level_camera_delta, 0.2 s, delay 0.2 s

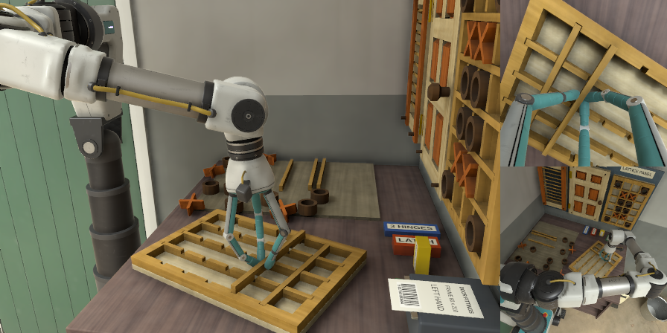R 3 417 694, 9 100 1, -81 7 58, 5, tips 0 -13 199, 5 5 198, -5 5 198. Base. Camera 458, -1 32 95, 100 4 0

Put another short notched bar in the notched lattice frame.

R500501500500500500503t500498500i501501501m498501500 B500500500
